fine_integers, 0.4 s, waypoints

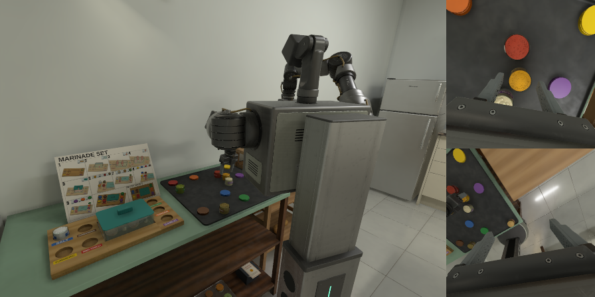R 560 -280 1179, 0 0 -100, 0 -100 0, 110. L 658 49 844, 20 7 -98, 32 -95 0, 66. Base. Camera -564 490 1402, 90 -31 -30, -31 -95 3
56027,-27971,117856,-31410,0,3,11000,65768,4906,84439,-30462,-4937,-3329,6557,0,0,0

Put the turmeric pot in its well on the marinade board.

56058,-27971,117844,-31411,-6,4,11000,65714,4977,81584,-30461,-4943,-3337,6557,3,0,2
